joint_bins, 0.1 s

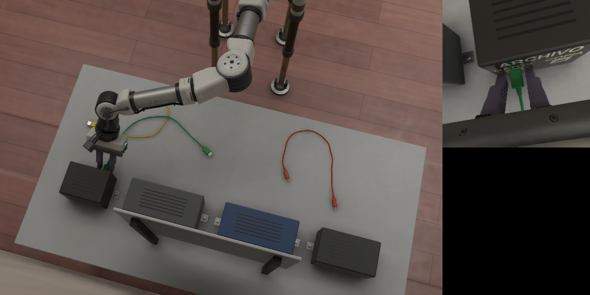R joints -2 99 100 77 114 69 -76, 865 -371 51, 59 -9 -80, -12 -99 2, 27. Torso joints 541. Base. Camera 1203 46 1509, -30 -5 -95, -15 99 -1

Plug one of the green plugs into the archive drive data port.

128 128 128 128 128 128 128 82 128 128 128 128
